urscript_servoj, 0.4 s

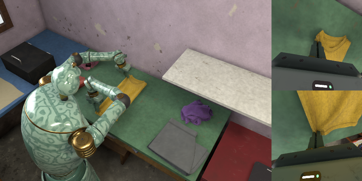R joints 110 -17 -100 91 -115 112 47, 340 109 24, -5 -24 -97, 41 -89 20, 4. L joints 97 41 -81 75 -126 90 32, 680 268 28, 25 -12 -96, 40 -89 22, 4. Torso joints 184. Base. Camera -29 -906 1296, 39 58 -72, 83 -56 0
servoj([1.9253, -0.3048, -1.7372, 1.5811, -2.0133, 1.9506, 0.8145]) # right
rq_move(247) # right
servoj([1.6913, 0.7182, -1.4089, 1.3060, -2.2019, 1.5667, 0.5635]) # left
rq_move(247) # left
set_torso([0.184])
set_base([0.000, 0.000, 0.0000])

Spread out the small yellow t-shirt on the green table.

servoj([1.9241, -0.3033, -1.7379, 1.5832, -2.0136, 1.9498, 0.8157]) # right
rq_move(191) # right
servoj([1.6924, 0.7161, -1.4092, 1.3016, -2.2007, 1.5675, 0.5606]) # left
rq_move(191) # left
set_base([0.000, 0.000, -0.0002])
